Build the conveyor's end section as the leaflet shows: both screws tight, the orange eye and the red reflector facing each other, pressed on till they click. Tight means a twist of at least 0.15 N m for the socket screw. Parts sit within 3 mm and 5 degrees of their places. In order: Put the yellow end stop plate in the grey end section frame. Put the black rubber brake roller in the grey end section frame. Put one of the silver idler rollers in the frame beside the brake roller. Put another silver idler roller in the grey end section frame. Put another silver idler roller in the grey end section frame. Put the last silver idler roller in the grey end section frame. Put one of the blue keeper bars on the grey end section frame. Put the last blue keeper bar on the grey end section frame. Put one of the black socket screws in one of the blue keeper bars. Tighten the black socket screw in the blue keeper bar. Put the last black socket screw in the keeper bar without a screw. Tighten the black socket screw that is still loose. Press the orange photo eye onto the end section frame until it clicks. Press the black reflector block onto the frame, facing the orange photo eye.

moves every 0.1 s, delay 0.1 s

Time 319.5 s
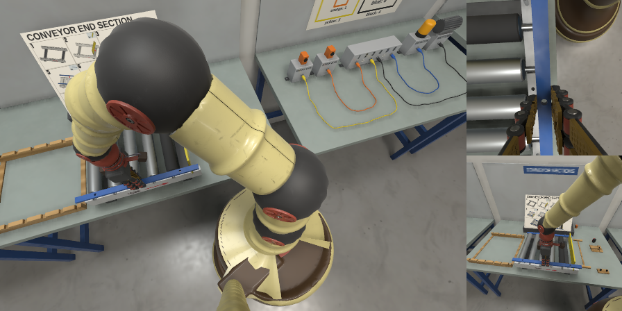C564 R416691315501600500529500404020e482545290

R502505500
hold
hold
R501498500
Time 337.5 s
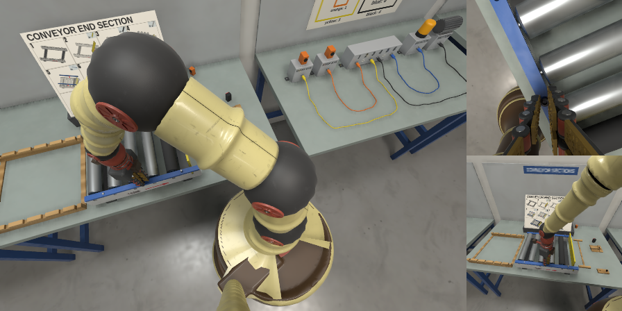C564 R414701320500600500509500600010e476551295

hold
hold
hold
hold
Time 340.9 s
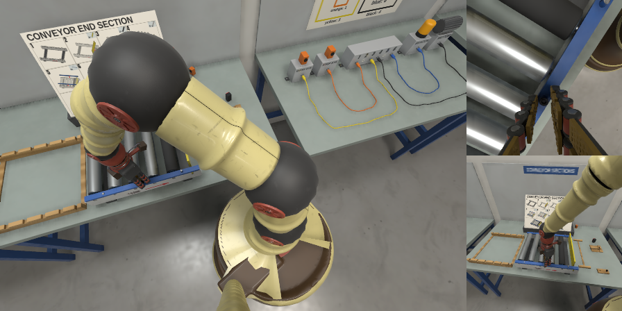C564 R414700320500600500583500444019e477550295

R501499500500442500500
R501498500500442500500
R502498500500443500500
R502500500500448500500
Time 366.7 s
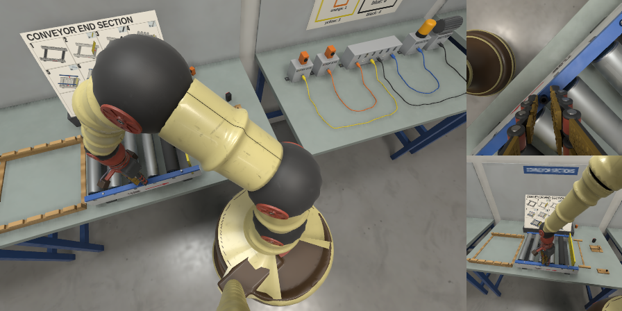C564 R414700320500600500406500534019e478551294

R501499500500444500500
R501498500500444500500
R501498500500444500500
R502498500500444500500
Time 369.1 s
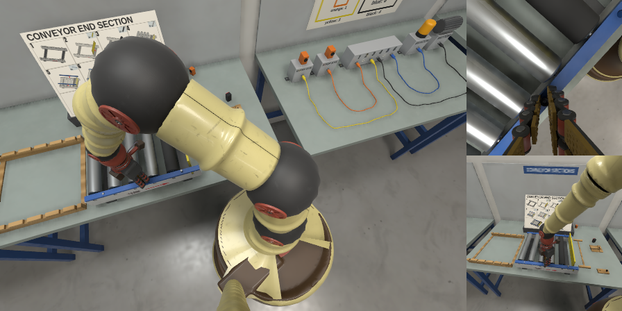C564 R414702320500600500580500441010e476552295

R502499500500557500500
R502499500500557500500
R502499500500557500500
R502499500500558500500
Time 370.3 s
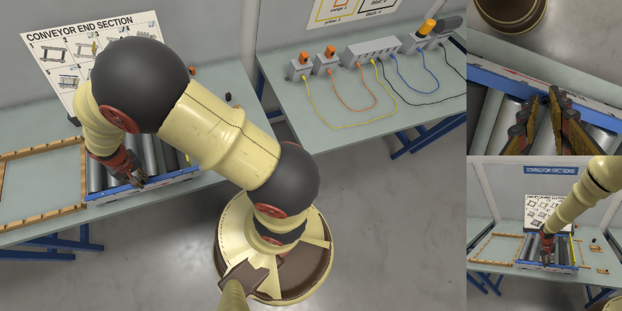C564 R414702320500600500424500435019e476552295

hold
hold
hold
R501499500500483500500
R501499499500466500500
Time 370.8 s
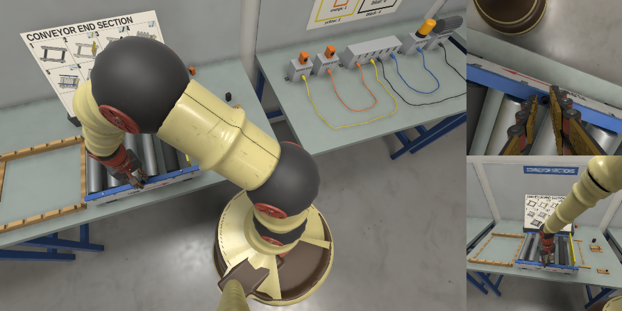C564 R414702320500600500425500433019e476552295

R501499499500453500500
R502499499500446500500
R502499499500442500500
R502499500500442500500
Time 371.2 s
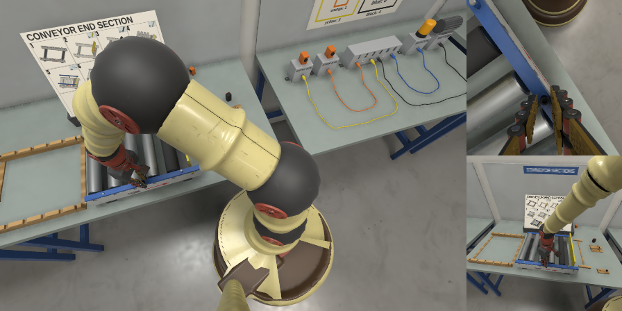C564 R414701320500600500486500401019e477552295

R502499500500443500500
R502499500500443500500
R502499500500442500500
R501499500500443500500
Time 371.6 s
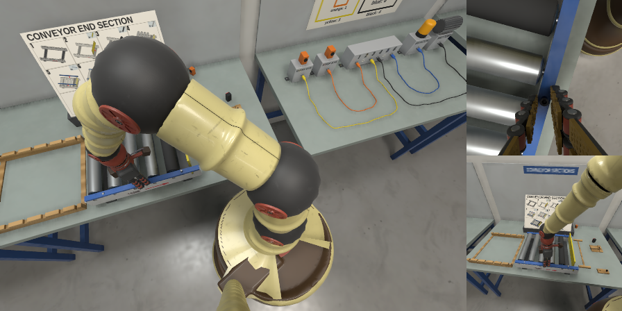C564 R414701320500600500565500424019e476552295

R501499500500448500500
R501499499500456500481
R502499499500473500500
R502499499500489500500
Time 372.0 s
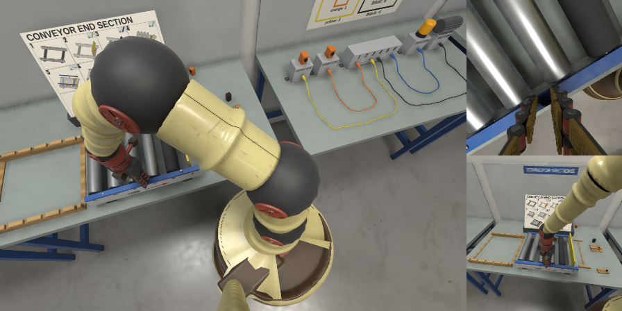C564 R414701320500600500599500483019e476552295

hold
R502499500500502500500
R502499500500513500500
R501499500500526500500
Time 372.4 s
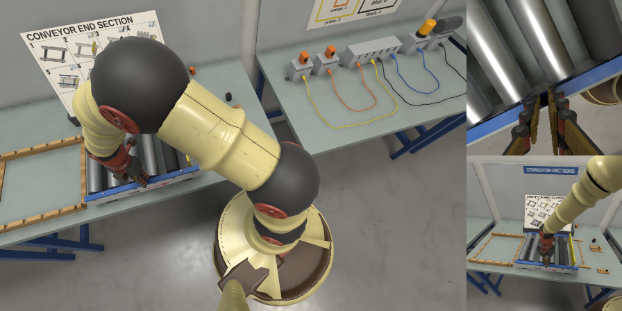C564 R414702320500600500599500485011e477552295

R501499500500537500500
R501498500500543500500
R501498500500546500500
R501498500500546500500
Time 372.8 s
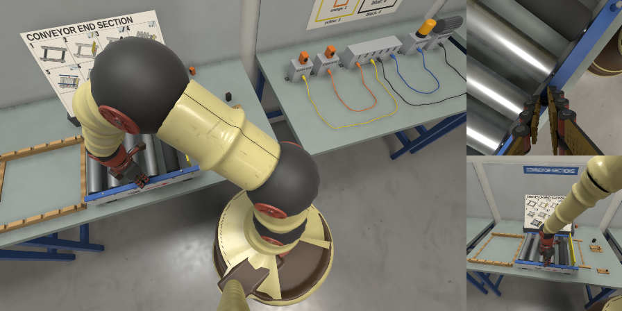C564 R414702320500600500576500436010e476552295

R502498500500543500500
R502498500500537500500
R501498500500523500500
hold
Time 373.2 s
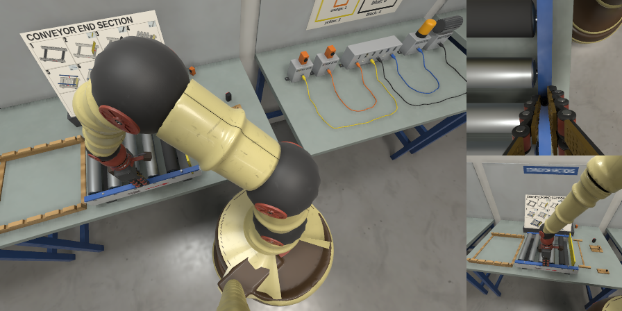C564 R414702320500600500530500405010e476552295

R501498500
hold
R501498500500503500500
R501498500500517500500
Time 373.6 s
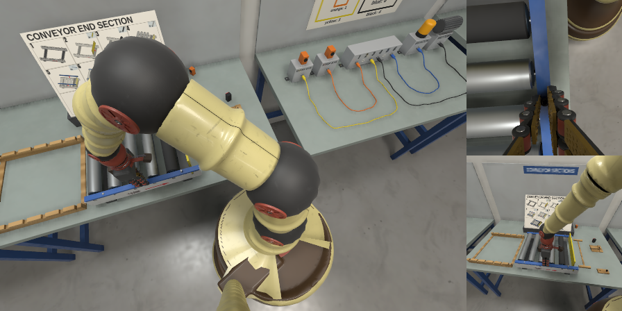C564 R414702320500600500526500404010e476552295

R501498500500533500500
R501498500501538500500
R501498500501535500500
R501498500500522500500
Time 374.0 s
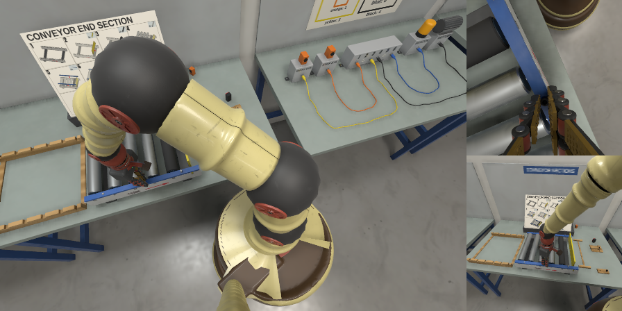C564 R414702320500600500485500401010e476552295

R501498500500509500500
hold
hold
R501498500501501500514
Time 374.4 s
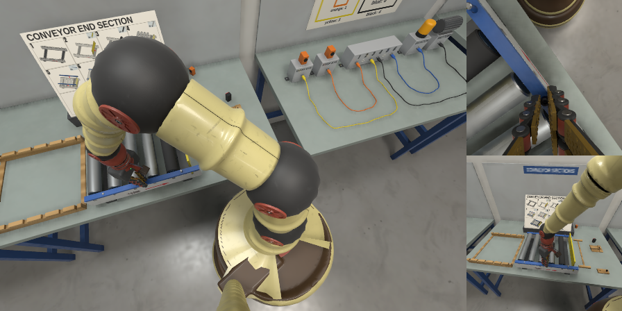C564 R414702320500600499472499404010e476552295

R501497500501500500509
hold
hold
hold
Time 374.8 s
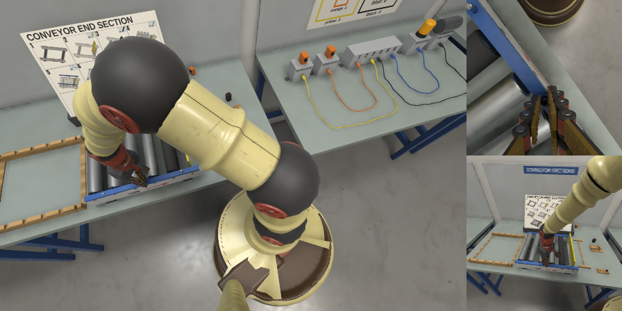C564 R414702320500600500472500404011e476552295

R501497500500500500500
hold
hold
hold
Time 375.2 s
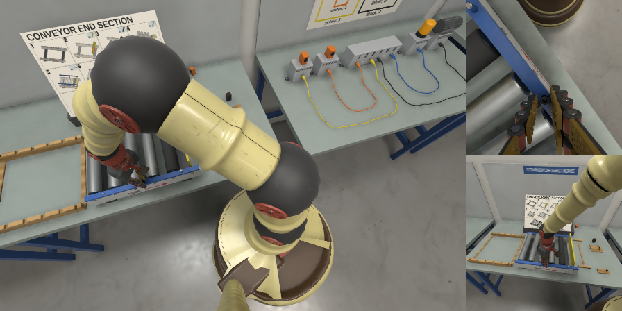C564 R414701320500600500471500404019e477552295

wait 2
R502496499500483500500
R501494499500465500500
R501496500500451501500
R502500500500445500500
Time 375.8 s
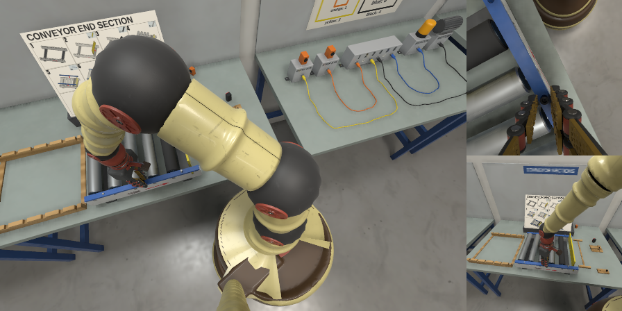C564 R414700320500600500495500400019e477551294

R502503500500446500500
R501503499500454500481
R501501499500472500500
R502500500500488500500
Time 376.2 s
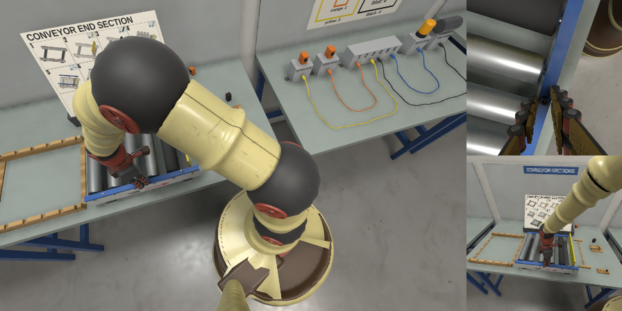C564 R414701320500600500565500424019e476552295

hold
R502500500500503500500
R502499499500518500500
R501499500500534500500
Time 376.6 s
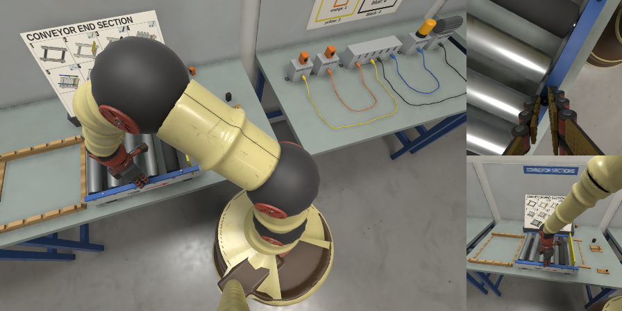C564 R414702320500600500571500430011e476552295

R501499500500548500500
R501499500500556500500
R501499501500556500500
R501499500500548501500
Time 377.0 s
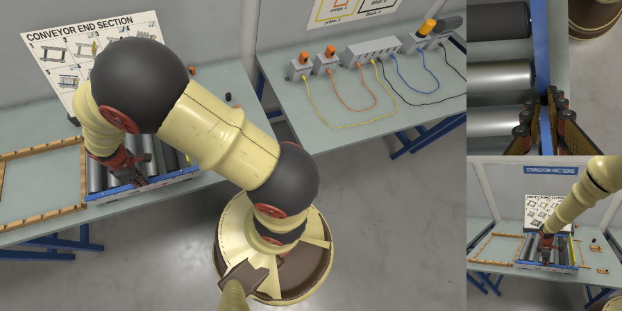C564 R414702320500600500517500401010e476552295

R500499500501530500500
R501499500500512500500
R501499500500503500500
hold
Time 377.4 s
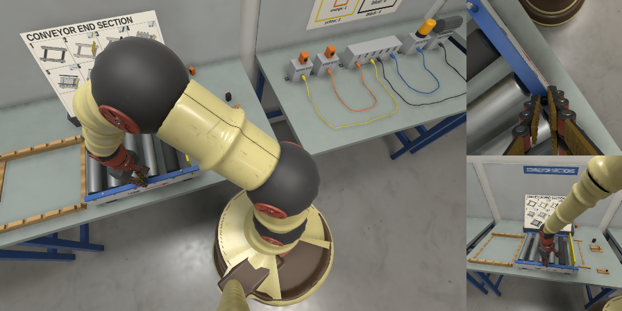C564 R414702320500600500472500404010e476552295

hold
R501499500501517500500
R501499500501534500500
R501499500500539500500
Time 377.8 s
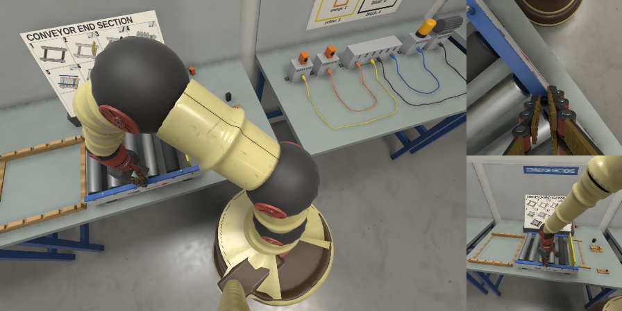C564 R414702320500600500463500407010e476552295

R500499501500535500500
R501499501500522500500
hold
hold
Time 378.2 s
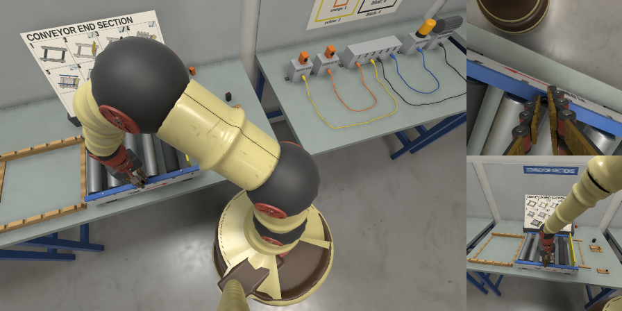C564 R414702320500600500426500433010e476552295

hold
R500499501500500501514
R500498501500500500509
hold
hold
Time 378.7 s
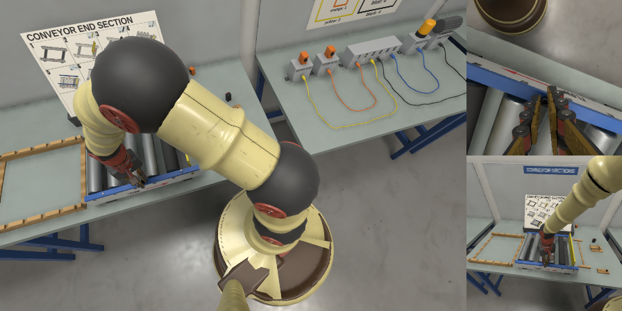C564 R414702320500600499425500434010e476552295

R501499500501500501500
hold
R502499499500492500500
R502498499500476500500
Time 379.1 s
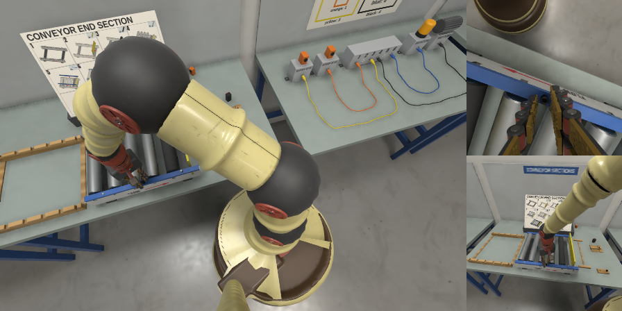C564 R414701320500600500425500434019e476552295

R503498499500465500500
R503498499500462500500
R502498500500470499500
R501498500500485500500
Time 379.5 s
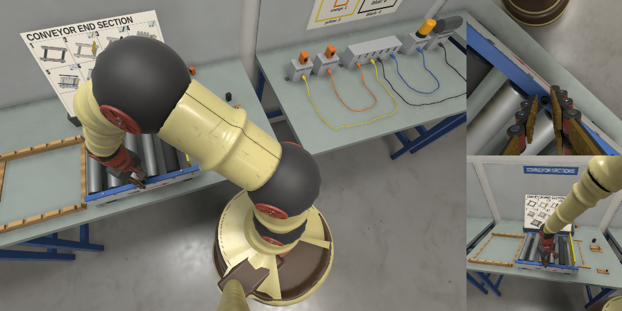C564 R414701320500600500459500409019e477552295

hold
R502498500500500500500
hold
hold
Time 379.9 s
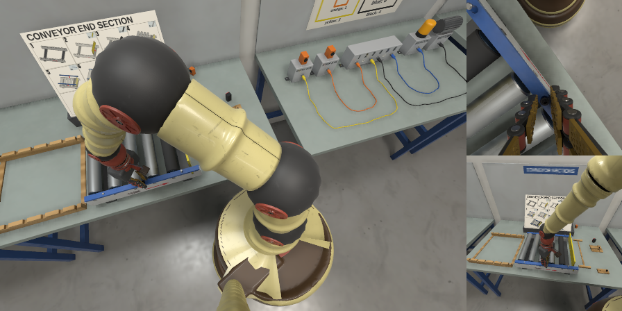C564 R414701320500600500472500404019e477552295

R500499500500487500500
R500500499500472500500
R501500499500461500500
R502500499500456500500
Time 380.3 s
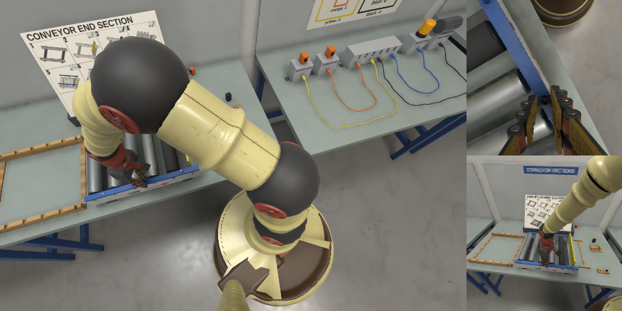C564 R414701320500600500490500400019e476552295

R502500500500453500500
R502499500500452500500
R502499500500452500500
R502499501500453500500
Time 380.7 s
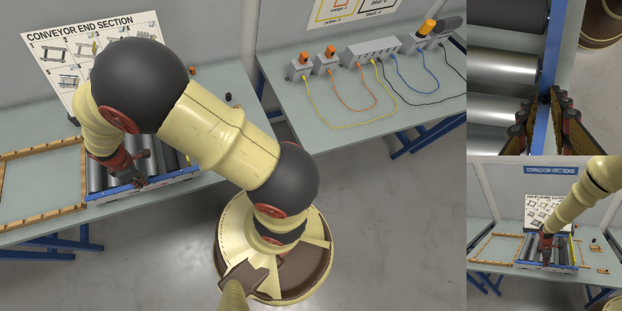C564 R414701320500600500554500416019e476552295

R502499500500457500500
R502499500500464500481
R501499499500477500500
hold
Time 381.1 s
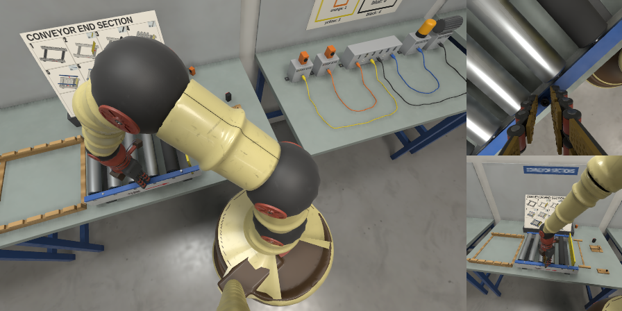C564 R414701320500600500593500463019e476552295

R501499499500498500500
R501499499500502500500
R501499499500514500500
R501499500500527500500
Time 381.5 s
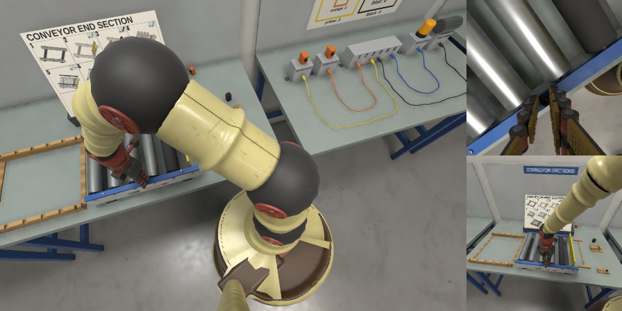C564 R414702320500600500596500471012e476552295

R501499500500538500500
R500499500500545501500
R501499500500548501500
R501499500500549500500
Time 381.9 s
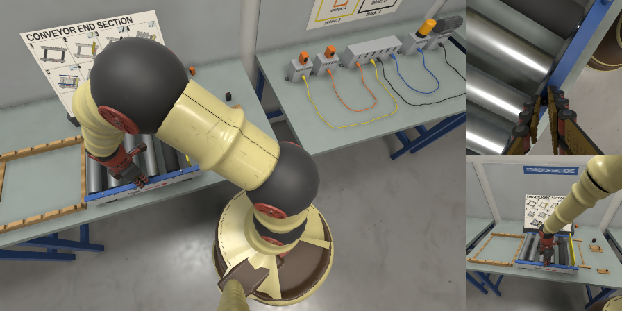C564 R414702320500600500570500429011e476552295

R501499500500549500500
R501499500500548500500
R501498501500545500500
R501498500501539500514
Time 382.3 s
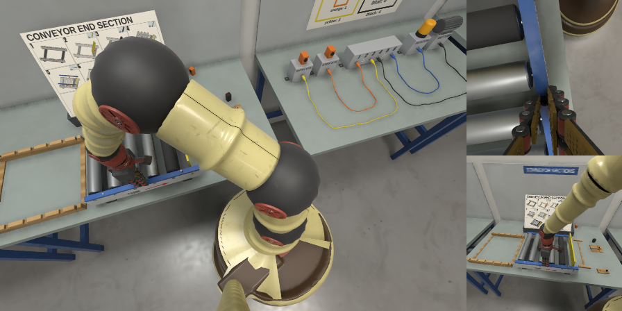C564 R414702320500600499508499400010e476552295

R500499500501524500509
R500499500500511500500
hold
hold
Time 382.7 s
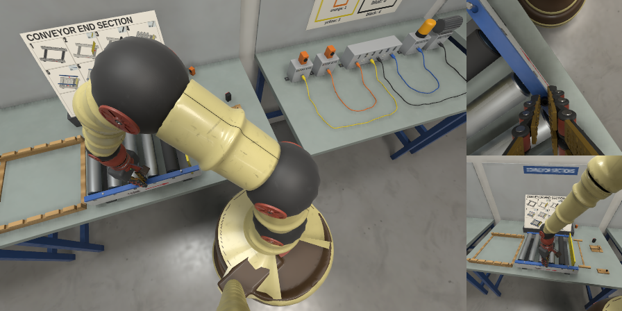C564 R414702320500600500472500404011e476552295

R500499501
hold
hold
hold
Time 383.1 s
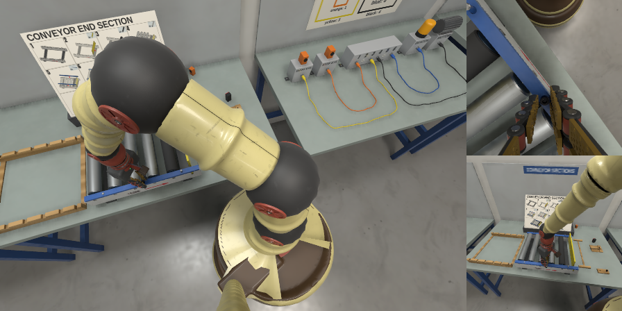C564 R414702320500600500470500405019e476552295

R502492500
R504484501500499500507
R514475506500498500500
R528471511500497500500
